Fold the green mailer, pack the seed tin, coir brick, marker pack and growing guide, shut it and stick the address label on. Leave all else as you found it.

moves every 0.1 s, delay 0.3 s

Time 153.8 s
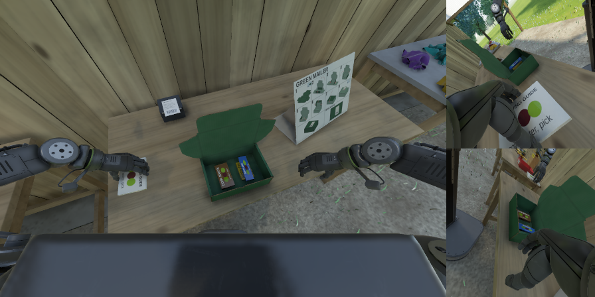C558 R577629301508600498404509526050t512508605i518571605m504571605r489571602l477573592e629552240 L422629301500600500403500474080t512513602i518417605m503416605r490416602l477421590e370548241 E500558

B493490509
B485479518
B478468528
B471458535
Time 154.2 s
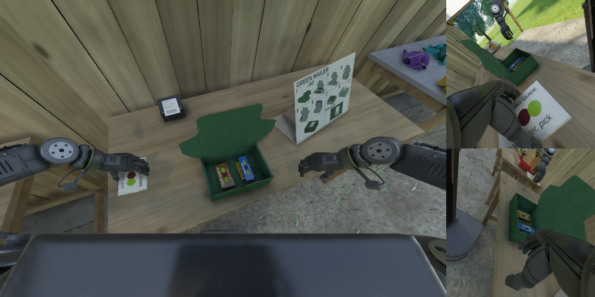C558 R577629301509600498404509526050t512508605i518571605m504571605r489571602l477573592e629552240 L422629301500600500403500474080t513512602i518417605m503416605r489416602l477421590e370548241 E500558

B467451542
B464446546
B463445547
B463446546
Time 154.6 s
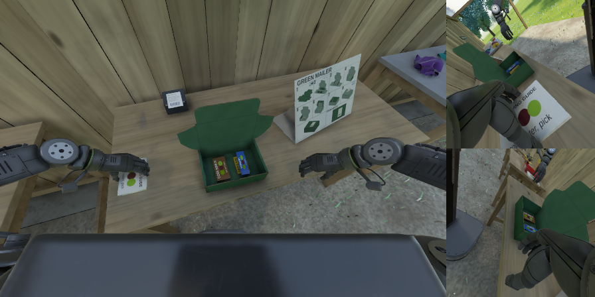C558 R578629300509600498404509526050t512508605i518571605m504571605r489571602l477573592e628551239 L423629300500600500403500474080t513512602i518417605m503416605r489416603l477421590e369547244 E500558

L500500500 B466450543
Lt498493502m500505500r501502500 B470456539
B476464531
B482474522
